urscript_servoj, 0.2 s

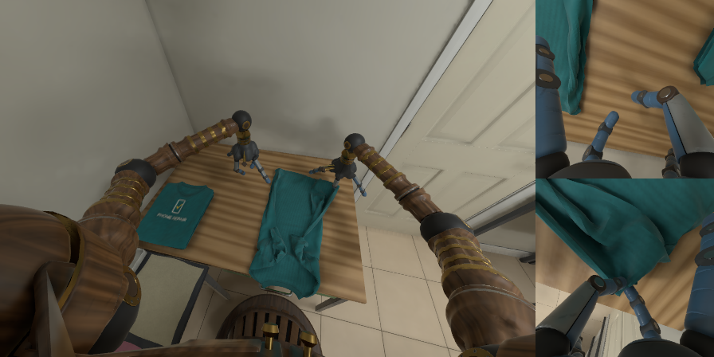R joints 37 59 -76 77 57 -95 56, 780 -235 837, 0 0 -100, 93 -36 0, 1, tips 0 -9 178, 146 0 158, 0 12 178, -146 0 157. L joints 44 68 -83 92 68 -97 14, 732 238 918, 0 0 -100, -86 51 0, 40, tips 0 30 179, 145 0 159, 0 -30 179, -145 0 159. Torso joints 354. Base. Head 11 49. Camera 115 14 1595, 64 12 -76, 18 -98 0
servoj([0.6447, 1.0359, -1.3337, 1.3453, 0.9908, -1.6506, 0.9833]) # right
rq_move(254) # right
set_thumb([0.000, -0.009, 0.178]) # right
set_index([0.146, 0.000, 0.158]) # right
set_middle([0.000, 0.012, 0.178]) # right
set_ring([-0.146, 0.000, 0.157]) # right
servoj([0.7690, 1.1834, -1.4463, 1.6031, 1.1793, -1.6958, 0.2450]) # left
rq_move(203) # left
set_thumb([0.000, 0.030, 0.179]) # left
set_index([0.145, 0.000, 0.159]) # left
set_middle([0.000, -0.030, 0.179]) # left
set_ring([-0.145, 0.000, 0.159]) # left
set_torso([0.354])
set_base([0.000, 0.000, 0.0000])
set_head([0.1844, 0.8549])

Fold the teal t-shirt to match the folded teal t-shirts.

servoj([0.6183, 1.0571, -1.3196, 1.3250, 1.0076, -1.6585, 0.9439]) # right
rq_move(255) # right
set_thumb([0.000, -0.001, 0.173]) # right
set_middle([0.000, 0.003, 0.174]) # right
set_thumb([0.000, 0.029, 0.178]) # left
set_index([0.146, 0.000, 0.157]) # left
set_ring([-0.146, 0.000, 0.158]) # left
set_base([0.000, 0.000, -0.0001])
